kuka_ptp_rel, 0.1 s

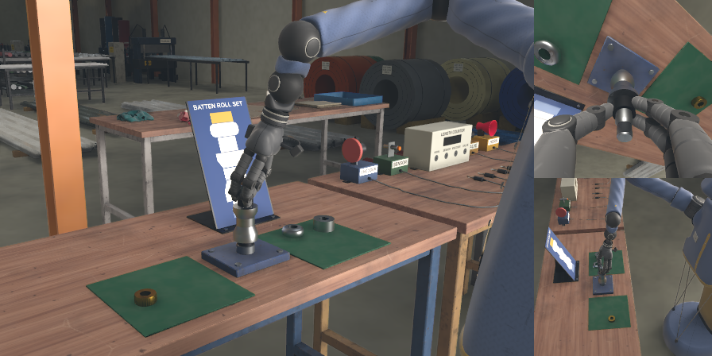R joints 116 39 -116 118 -62 -3 63, 755 -137 159, 31 13 -94, -27 96 4, 25, tips 0 -25 176, 15 23 178, -15 24 178. Torso joints 646. Base. Camera -11 777 508, 59 -76 -25, -79 -61 1

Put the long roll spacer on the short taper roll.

PTP_REL {A1 0.13, A2 -0.07, A3 -0.25, A4 0.01, A5 0.20, A6 0.01, A7 0.04}
GRIP(10.5)
